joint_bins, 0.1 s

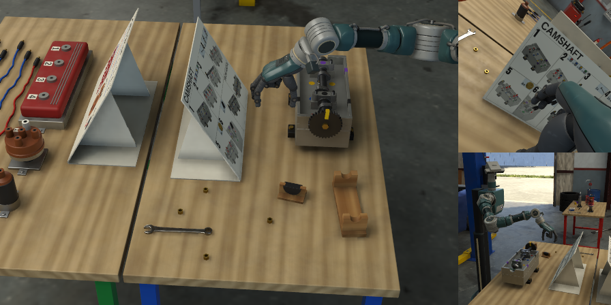R joints 60 51 -48 86 52 -72 28, 660 -297 205, 0 -1 -100, 100 -4 0, 74, tips 15 2 125, 24 91 126, 6 92 126, -10 40 66, -21 39 60. Torso joints 751. Base. Camera 678 1234 1308, 5 -77 -64, -100 -7 0

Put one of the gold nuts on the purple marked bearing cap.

127 128 128 128 127 129 128 198 128 128 128 128 128 128 128 128 128 128 128 128 128 128 128 128 128 128 128
